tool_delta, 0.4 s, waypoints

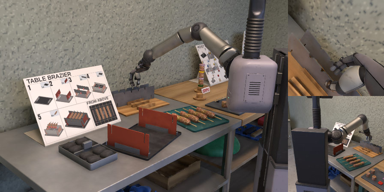R -40 519 1844, 0 100 -1, -69 1 72, 22, tips 12 22 104, 19 56 105, 5 57 105, -9 34 55. Base. Camera 641, 1 30 95, 100 -2 0

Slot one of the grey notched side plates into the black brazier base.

R491512550500499506499r500500500 B500500500
